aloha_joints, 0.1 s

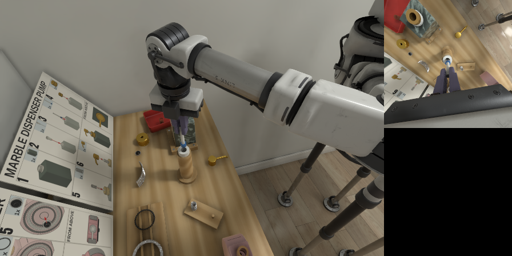R joints -72 107 82 105 71 93 -112, 692 142 233, -1 0 -100, -98 21 1, 8. Torso joints 635. Base. Camera 604 512 644, 11 -67 -74, -99 -10 -6
[-1.261, 1.868, 1.433, 1.828, 1.247, 1.630, -1.959, 0.07, 0.635, 0.000, 0.000, 0.000]

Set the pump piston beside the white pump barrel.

[-1.257, 1.849, 1.459, 1.836, 1.271, 1.609, -1.961, 0.00, 0.635, 0.000, 0.000, 0.000]
